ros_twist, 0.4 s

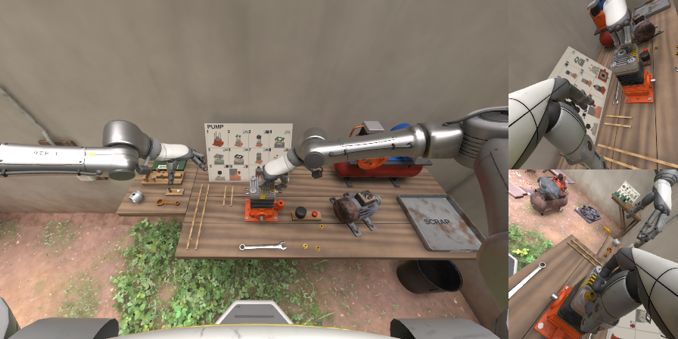R 532 -69 219, 2 1 -100, -9 100 0, 10, tips 17 32 122, 19 70 123, 6 47 79, -11 44 70. L 548 235 280, 0 0 -100, -62 79 0, 104, tips 9 10 133, 25 -111 135, 7 -113 136, -11 -113 132. Base. Head 0 49. Camera 134 1 782, 66 0 -75, 0 -100 0

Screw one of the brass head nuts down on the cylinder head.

right_twist: {linear: {x: -0.003, y: 0.005, z: -0.001}, angular: {x: -0.01, y: -0.03, z: 1.85}}
right_gripper: {position: 0.010}
right_thumb: {thumb_x: 0.000, thumb_y: 0.000, thumb_z: 0.000}
right_index: {index_x: -0.002, index_y: 0.000, index_z: 0.002}
right_middle: {middle_x: 0.000, middle_y: 0.000, middle_z: 0.002}
right_ring: {ring_x: 0.000, ring_y: 0.000, ring_z: 0.000}
left_twist: {linear: {x: -0.001, y: 0.000, z: 0.000}, angular: {x: 0.00, y: 0.00, z: 0.00}}
left_gripper: {position: 0.103}
left_thumb: {thumb_x: 0.000, thumb_y: 0.000, thumb_z: 0.000}
left_index: {index_x: 0.000, index_y: 0.000, index_z: 0.000}
left_middle: {middle_x: 0.000, middle_y: 0.000, middle_z: 0.000}
left_ring: {ring_x: 0.000, ring_y: 0.000, ring_z: 0.000}
cmd_vel: {linear: {x: 0.000, y: 0.000}, angular: {z: 0.000}}
head: {pan: 0.00, tilt: 0.00}
